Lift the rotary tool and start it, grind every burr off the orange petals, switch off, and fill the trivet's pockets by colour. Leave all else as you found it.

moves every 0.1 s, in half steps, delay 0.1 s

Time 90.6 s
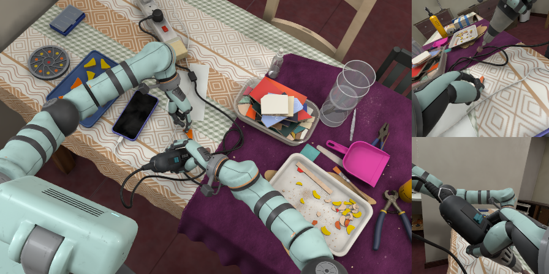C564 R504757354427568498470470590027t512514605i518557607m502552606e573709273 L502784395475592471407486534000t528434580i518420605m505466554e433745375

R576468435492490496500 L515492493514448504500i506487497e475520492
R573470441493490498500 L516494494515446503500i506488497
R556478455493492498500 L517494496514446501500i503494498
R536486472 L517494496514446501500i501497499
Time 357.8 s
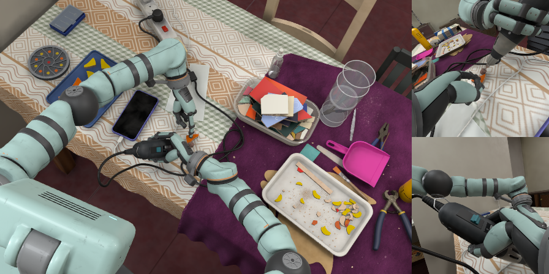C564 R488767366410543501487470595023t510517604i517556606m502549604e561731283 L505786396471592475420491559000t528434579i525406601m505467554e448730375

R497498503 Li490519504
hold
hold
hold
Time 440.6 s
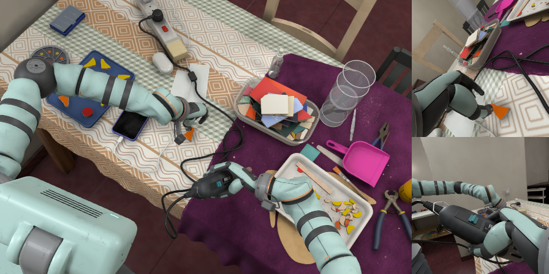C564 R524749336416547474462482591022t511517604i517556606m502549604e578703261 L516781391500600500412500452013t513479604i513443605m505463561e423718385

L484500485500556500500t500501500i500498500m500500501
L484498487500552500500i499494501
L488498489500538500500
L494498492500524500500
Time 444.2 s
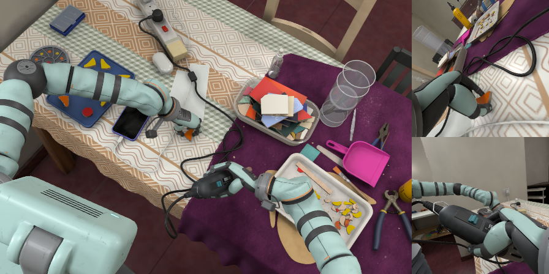C564 R524749336416547474462482591022t511517604i517556606m502549604e578703261 L513787387500600500400500498010t513477604i513445605m505463558e419720385

hold
hold
L500496497500504500500
L500494497500512500500
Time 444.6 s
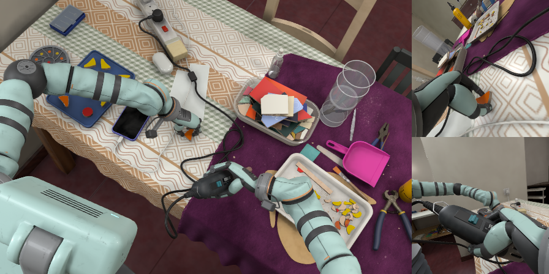C564 R524749336416547474462482591022t511517604i517556606m502549604e579703261 L513787387500600500400500498010t513477604i512445605m505463558e419720385

L499494496501528502500
L497496497500542500500
L499496496500550500500i501505499m500500499
L500496494500556500500
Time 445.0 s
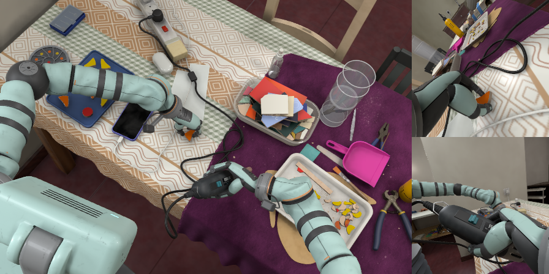C564 R524749336416547474462482591022t511517604i517556606m502549604e579703261 L513787387500600500403500522010t513477604i513445605m505463558e421723384

L499496496500558500500
L499496496500556500500t500495499
L499496496500556500500
L500498494500556500500
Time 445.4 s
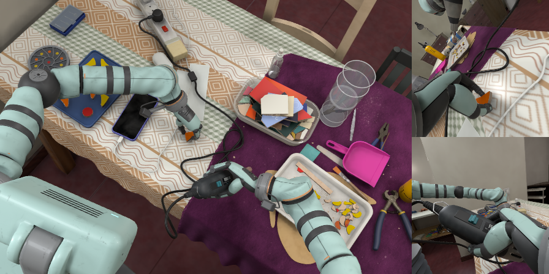C564 R524749336416547474462482591022t511517604i517556606m502549604e578703261 L513787387500600500421500561010t513477604i513445605m506463557e429728382

L500498494500554500500
L499496496502548499500
L497498497502532499500
L499500498501518502500
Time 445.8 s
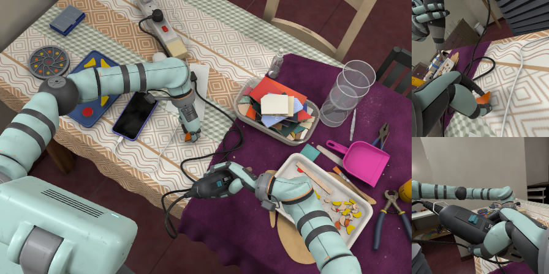C564 R524749336416547474462482591022t511517604i517556606m502549604e578703261 L513787386501600499447501585010t512477604i513445605m506463557e437729380

hold
hold
hold
Lt501498500i500502500
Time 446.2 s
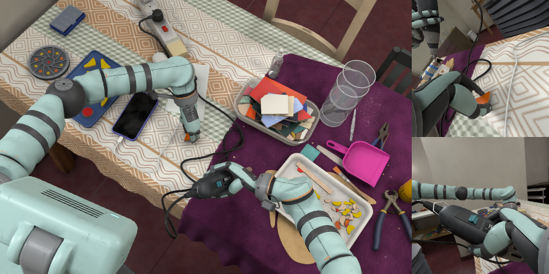C564 R524749336416547474462482591022t511517604i517556606m502549604e578703261 L513787386500600500454500589010t513477604i513445605m506463557e440729379

Lt500499500i500500501
Lt500501500i500499500
Lt500502500i500498500
L497498497t500503500i500498500
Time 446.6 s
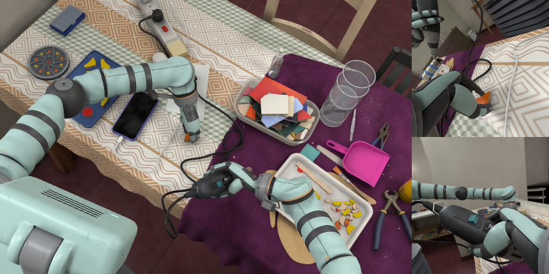C564 R524749336416547474462482591022t511517604i517556606m502549604e578703261 L513787386500600500453500589011t513478604i513444606m506463557e440729379

Lt500503500i500497500
Li500495500
hold
Li500496500
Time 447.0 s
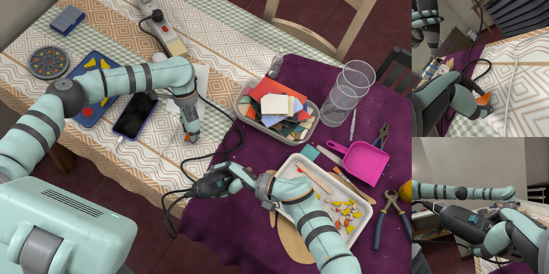C564 R524749336416547474462482591022t511517604i517556606m502549604e579703261 L513787386500600500453500589015t512480604i513443605m506463557e440729379

Li500497500
hold
hold
hold
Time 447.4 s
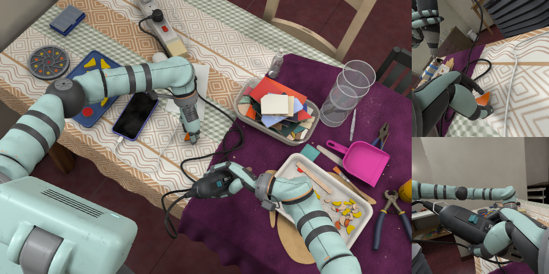C564 R524749336416547474462482591022t511517604i517556606m502549604e578703261 L513787386500600500453500588017t512481604i513439605m506463557e440729379

hold
L497486497
L497476497i500500499
L499474498t500501500i500501500m500500502e504484505
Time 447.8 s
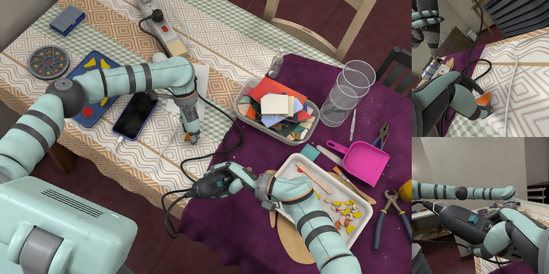C564 R524749336416547474462482591022t511517604i517556606m502549604e579703261 L513787386500600500453500588017t512481604i513438605m506463557e440729379

L497476497m500500504e505484503
L497482500m500500504
Lm500500503
Lm500500502
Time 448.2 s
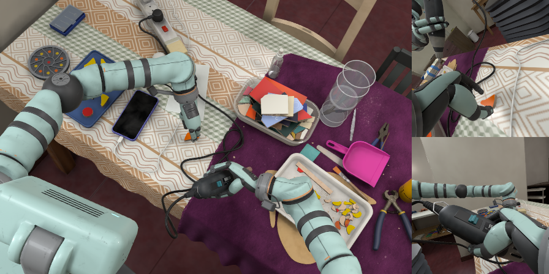C564 R524749336416547474462482591022t511517604i517556606m502549604e579703261 L513782386500600500453500588018t512481604i513439605m506464560e439726380

hold
Lt501501500i500499500
Lt513496501i500491500m499500505
Lt534479494i502470496m498492526
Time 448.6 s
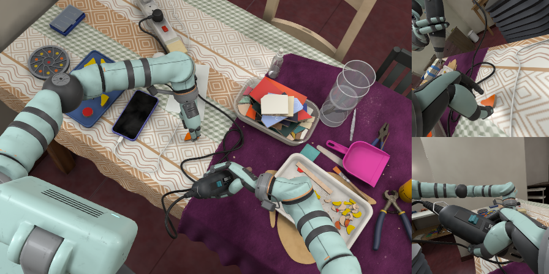C564 R524749336416547474462482591022t511517604i517556606m502549604e579703261 L513782386500600500453500589018t512482604i513439605m506464562e439726380

Lt543461481i504456488m498456543
L497496497t530449467i508454479m498419526
Lt502448462i507472484m500420499
Lt491466474m501452483
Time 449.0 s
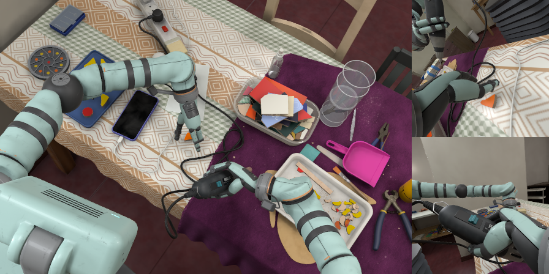C564 R524749336416547474462482591022t511517604i517556606m502549604e579703261 L513782386500600500453500589026t558448589i517396595m502424607e439726380

Lt492485488i503495495m501483488
Lt495497498i502500500m500500499
Lt496505508i502508507m500540516
Lt490512513i502514511m501581499
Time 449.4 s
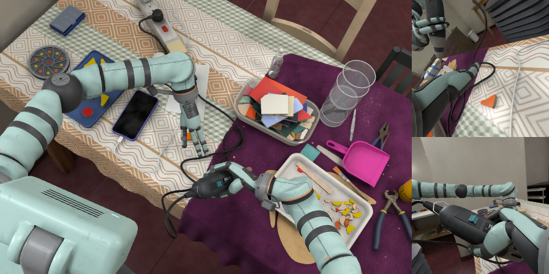C564 R524749336416547474462482591022t511517604i517556606m502549604e579703261 L513782386500600500453500588024t551416564i522382585m503376591e439726380

Lt482516514i502519513m501580464
Lt483514510i501516509m501549451
Lt487507503i500511506
Lt494502498i500506503m500501489
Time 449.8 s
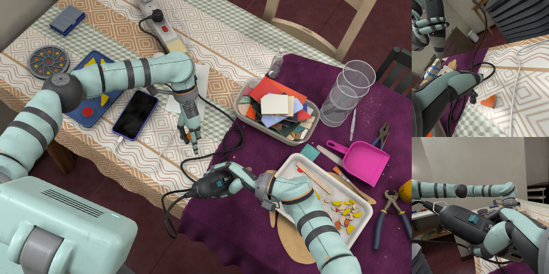C564 R524749336416547474462482591022t511517604i517556606m502549604e579703261 L513782386500600500453500589000t533430579i525401599m504466569e439726380

Lt498502499m500500494
Lm500499496
L496496501498496504500
L492496506496488508500
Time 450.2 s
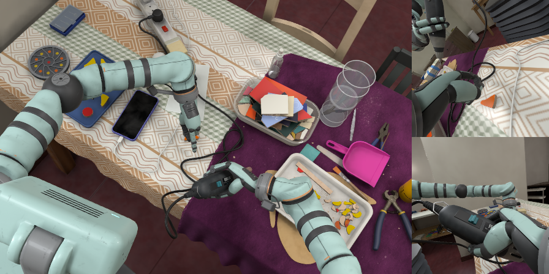C564 R524749336416547474462482591022t511517604i517556606m502549604e579703261 L513782386499600500453500588000t528434579i525407602m505466555e439726380

L488496513494478515500m500500499
L484496521493470522500
L482494526489464527500e523508491
L481494527488462529500e525516486
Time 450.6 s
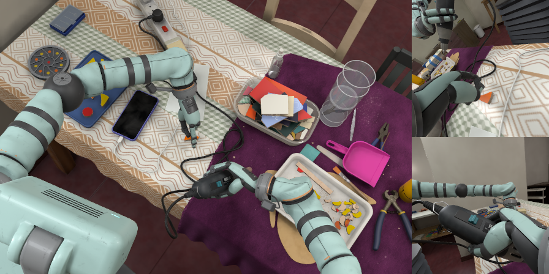C564 R524749336416547474462482591022t511517604i517556606m502549604e579703261 L511782390489599494440498580000t528434579i525407602m505466554e440725380

L479496525489462527500e525514486
L480496522491466526500e528506487
L485496516493476519500
L489496509496486511500
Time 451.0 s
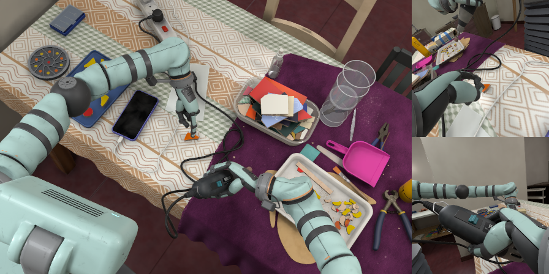C564 R524749336416547474462482591022t511517604i517556606m502549604e579703261 L507782395472594480422489561000t528434579i525407602m505466554e444727378

L494494502500492506500
hold
hold
hold
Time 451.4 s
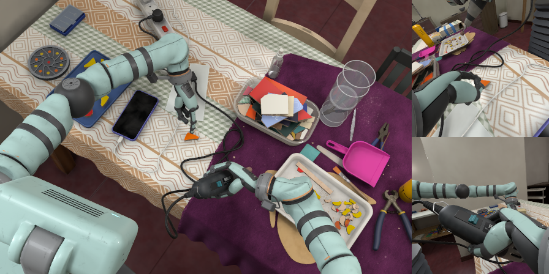C564 R524749336416547474462482591022t511517604i517556606m502549604e579703261 L506782397468592476418486556000t528434579i525407602m505466554e445726378

hold
hold
L496496495
hold
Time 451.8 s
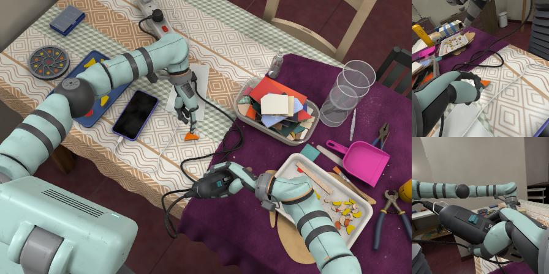C564 R524749336416547474462482591022t511517604i517556606m502549604e579703261 L506782397468592476418486556000t528434579i525407602m505466554e445726378

hold
hold
hold
hold
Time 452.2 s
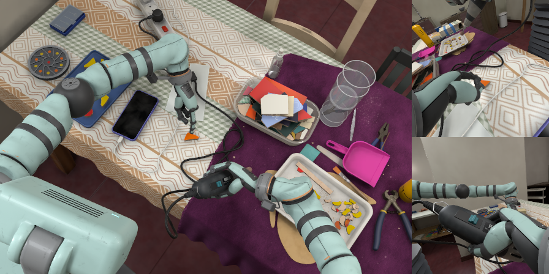C564 R524749336416547474462482591022t511517604i517556606m502549604e579703261 L505782397468592476418486556000t528434579i525407602m505466554e445726378

L496496495
hold
R492498506501504502500 L499502498502502499500
R481500518503508503500 L502510499502506499500
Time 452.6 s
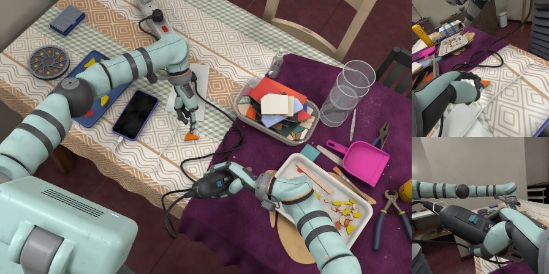C564 R524749336416547475463482591022t511517604i517556606m502549604e578704261 L505782397468592476418486556000t528434579i525407602m505466554e446727377

R466506537504512507500 L502516496500506500500
R452510554506518510500 L499516496500504500500
R444514563506522513500 L497514497
R439516567507524515500 L496512495
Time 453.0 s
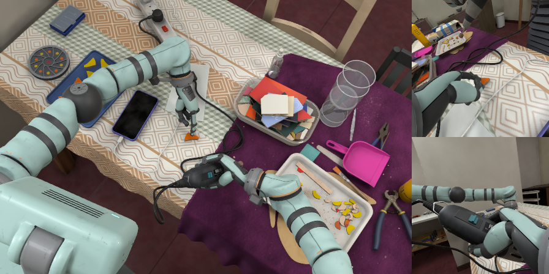C564 R517751344411543483471478593022t511517604i517556606m502549604e577709265 L506786397467592477420486559000t528434579i525407602m505466554e450728375

R439516567507524515500 L495512494i498501500
R442518565506524513500 L495514494i497502501
R449520557505520509500 L496512495i496504502
R459522548505512506500 Li494506503
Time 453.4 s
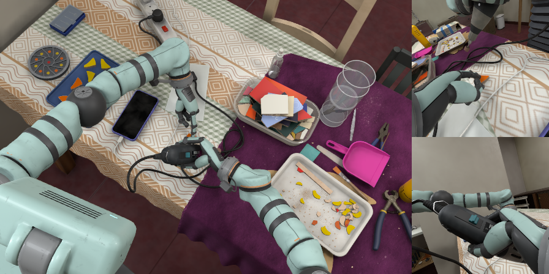C564 R504756359406533500490471595022t511518604i517556606m502549604e571724274 L506787397469592476420488559000t528434579i529403599m505466554e453728373

R469524537503506503500 Li493505502
R476524528 Li492506503
R483516520
R489510512 Li491507503
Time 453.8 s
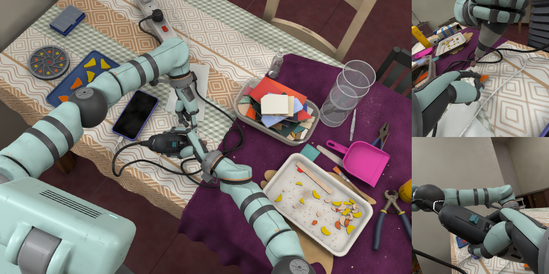C564 R497762368405530505496470595022t511518604i517556606m502549604e563732280 L506787397470592476420489559000t528434579i529402599m505466554e453729373

R494504505 Li491508504
Li492509504
R502496499500502500500 Li491510504
Li491511504
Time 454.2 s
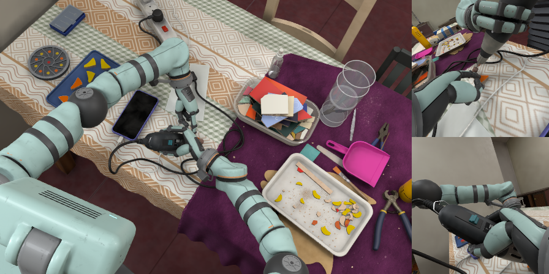C564 R495764370405530506496469595022t511518604i517556606m502549604e561734282 L506787397470592476420490559000t528434579i528403599m505466554e453729373

Li490512504
L495510497i490512504
R497500503499502496500 Li490512504
R494506508498506494500 Li490513504
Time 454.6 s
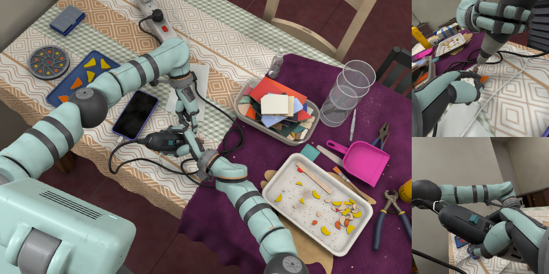C564 R495764370405530507497469595022t511518604i517556606m502549604e561734282 L507787397470592476420490559000t528434579i527404600m505466554e453729373

R493506511498508494500 Li489513505
R493506511499508496500 Li489514505
R492504506 Li489515505
R495500504 Li489517505
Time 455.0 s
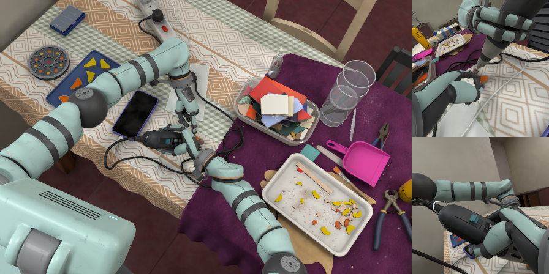C564 R494766372406533511501471596022t511518604i517556606m502549604e560735282 L506787397470592475420490560000t528434579i526404600m505466554e453729373

R497498503 Li489518505
R498498501 Li489519505
R498498501 Li489519505
R498498501 Li489520505
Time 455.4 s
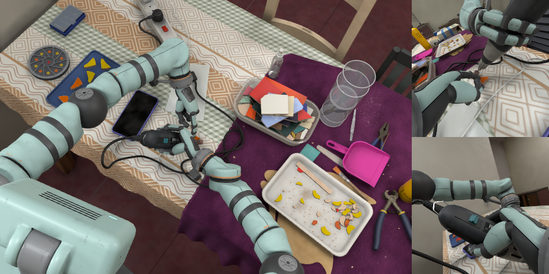C564 R493767373406533511501471596022t511518604i517556606m502549604e559736283 L507787396470592475420490560000t528434579i526405601m505466554e454729373

Li489520505
Li489521505
hold
Li490521505
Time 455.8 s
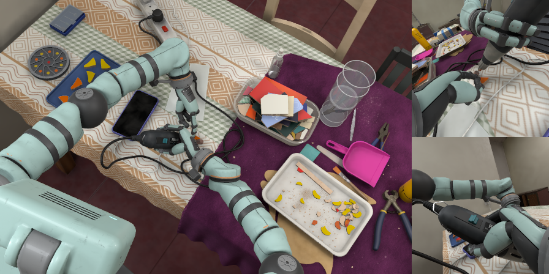C564 R493767373406533511501471596022t511518604i517556606m502549604e559736283 L507787396471592475420491560000t528434579i525406601m505466554e454729373

Li490521504
Li490522504
R500496503
R498498504
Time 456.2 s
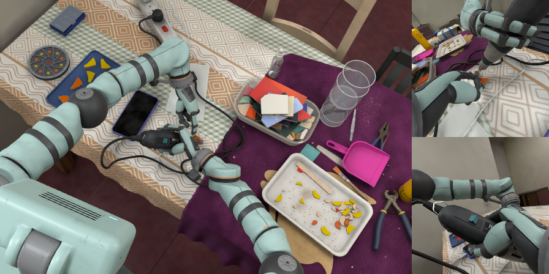C564 R493767373406533511501471596022t511518604i517556606m502549604e559736283 L507786396471592475420491560000t528434579i523408602m505466554e454728373

R500498503
hold
Li493519504
hold
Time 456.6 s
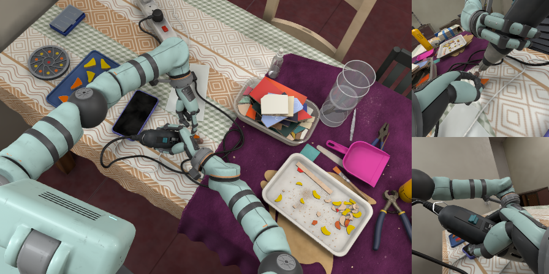C564 R493767374406533511501471596022t511518604i517556606m502549604e559736284 L507786397471592475420491559000t528434579i522409602m505466554e454728373

Li494518504
R501496502499498498500 Li494517503
hold
R503496500500498500500 Li494516503
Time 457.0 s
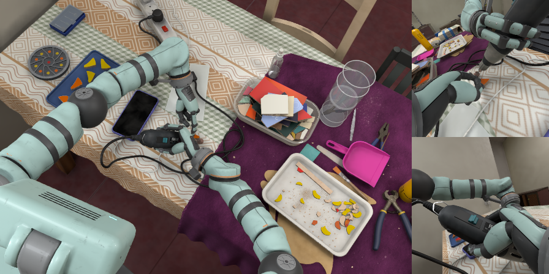C564 R493767374406534510500471596022t511518604i517556606m502549604e559736284 L507786397471592475420491559000t528434579i522410603m505466554e453728373

R502496499500496500500 Li494516503
R503494500 Li494515503
R503494500500496500500 Li495515503
R503496500
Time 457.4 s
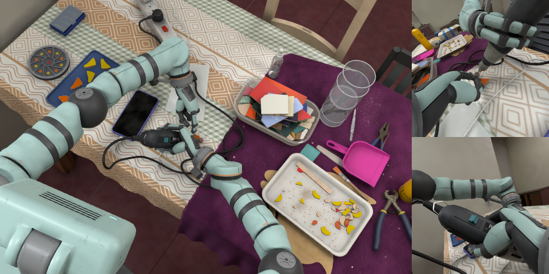C564 R493767373406534509498471596022t511518604i517556606m502549604e559735284 L507786397471592475420491559000t528434579i523409603m505466554e453728373

R503496500499498498500 Li495514503
R502496499499496498500
R502496499
hold
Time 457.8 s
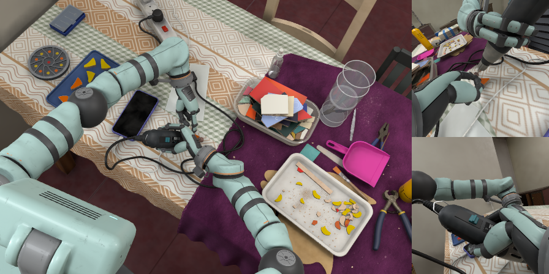C564 R494766373406534506496471596022t511518604i517556606m502549604e558734285 L507786397471592475420491559000t528434579i523409602m505466554e453728373

Li495514503
R500496500 Li495513503
hold
hold
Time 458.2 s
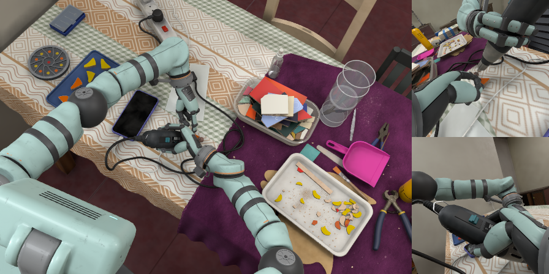C564 R494766373406534506495471596022t511518604i517556606m502549604e558734285 L507786397471592475420491559000t528434579i524409602m505466554e453728373

hold
Li495513503
Li495512503
hold
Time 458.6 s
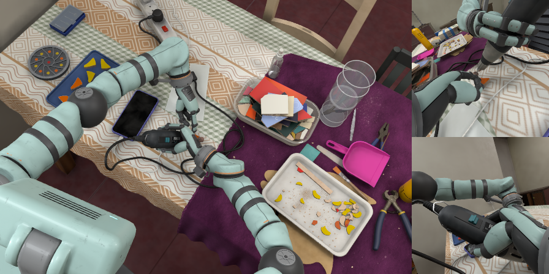C564 R494766373406534506496471596022t510518604i517556606m502549604e559734285 L507786397471592475420491559000t528434579i524409602m505466554e453728373

hold
hold
hold
hold
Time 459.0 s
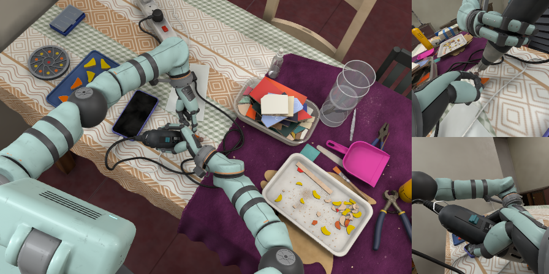C564 R494766373406534506496471596022t510518604i517556606m502549604e559734285 L507786397471592475420491559000t528434579i524409602m505466554e453728373

Li494512504
hold
Li494511503
Li494511503
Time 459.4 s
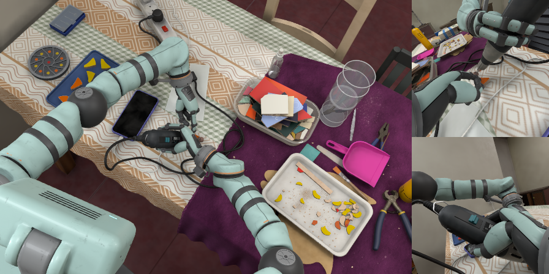C564 R494766373406534506496471596022t511517604i517556606m502549604e558734285 L507786397471592475420491559000t528434579i524408602m505466554e453728373

Li494512503
Li494511503
hold
hold
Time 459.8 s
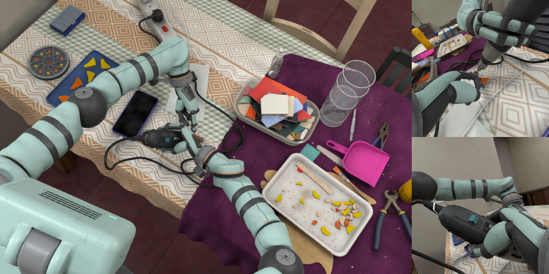C564 R494766373406534506496471596022t510518604i517556606m502549604e559734285 L507786397471592475420491559000t528434579i524408602m505466554e453728373

R501498502 Li494510503
hold
hold
Li494510502
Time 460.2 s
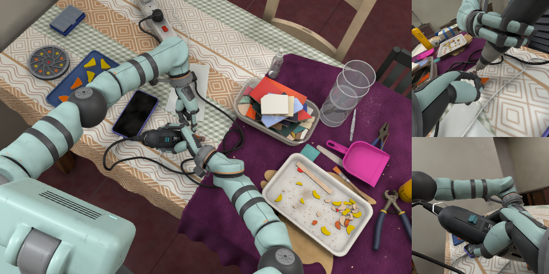C564 R494767373406534506496471596022t511517604i517556606m502549604e558734285 L507786397471592475420491559000t528434579i524408602m505466554e453728373

hold
hold
hold
Li494511503
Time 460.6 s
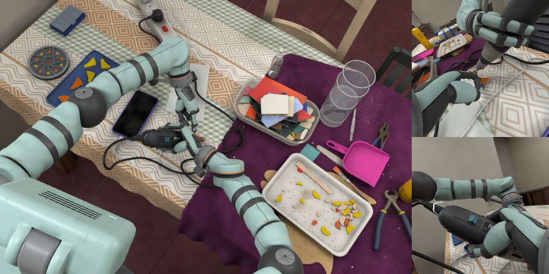C564 R494767373406534506496471596022t510518604i517556606m502549604e558734285 L507786397471592475420491559000t528434579i524407601m505466554e453728373

hold
Li494512503
hold
Li494512504
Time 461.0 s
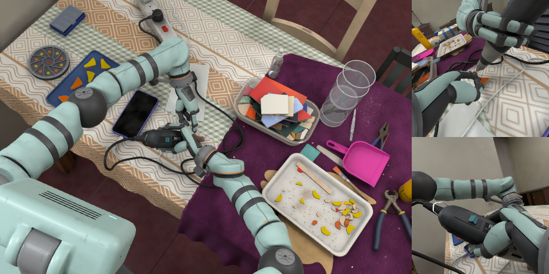C564 R494767373406534506496471596022t511518604i517556606m502549604e558734285 L507786397471592475420491559000t528434579i524407601m505466554e453728373

hold
Li494513504
Li494512504
hold
